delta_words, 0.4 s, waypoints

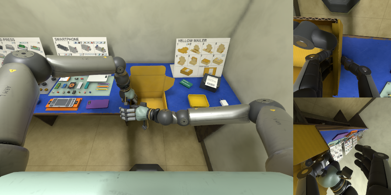R -112 534 328, -86 33 39, -51 -47 -72, 68, tips 0 -45 145, 23 41 146, 0 41 146, -23 41 146. L -111 610 423, 7 100 0, -100 7 0, 4, tips 0 3 142, 23 -19 145, 0 -18 146, -23 -17 146. Base. Head 0 52. Camera 643, 0 79 61, 100 0 0

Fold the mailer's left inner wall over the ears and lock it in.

R right 63 up 31 away 29 tipnear 7 cw 2 tipright 1 close 3t500502500i500500500m500500500r500500500 L down 2 away 3 tipleft 1 close 3t500485492i500508498m500508498r500512496 B500500500
